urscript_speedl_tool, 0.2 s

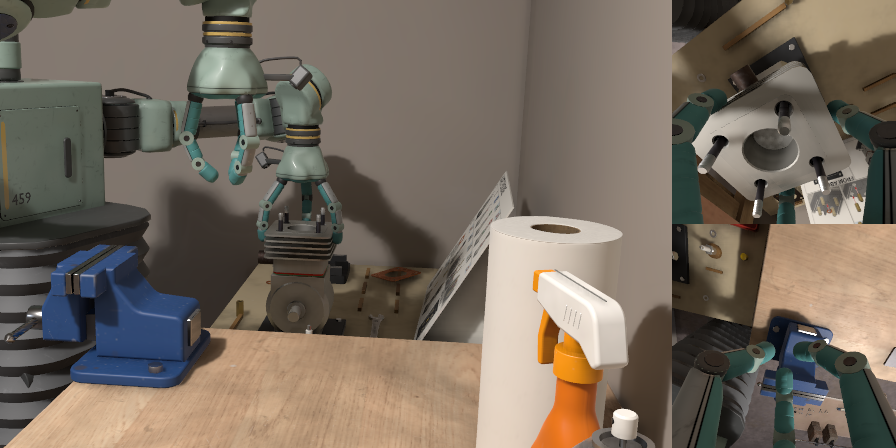R -130 145 995, 0 100 0, -36 0 -93, 22, tips 0 -19 146, 16 10 147, -16 10 146. L -51 303 1383, 1 100 0, 9 0 100, 113, tips 0 54 149, 61 -31 148, -63 -32 147. Base. Camera 494, 1 21 98, 100 -3 0

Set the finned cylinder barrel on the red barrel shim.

speedl(in_tool([0.002, -0.001, 0.001, 0.00, 0.00, 0.00]), a=5) # right
rq_move(215) # right
set_thumb([0.000, 0.000, 0.000]) # right
set_index([0.000, 0.000, 0.000]) # right
set_middle([0.000, 0.000, 0.000]) # right
speedl(in_tool([-0.003, 0.000, 0.001, 0.00, 0.00, 0.00]), a=5) # left
rq_move(0) # left
set_thumb([0.000, 0.088, -0.005]) # left
set_index([0.036, -0.030, -0.004]) # left
set_middle([-0.035, -0.028, -0.005]) # left
set_base([0.000, 0.000, 0.00])
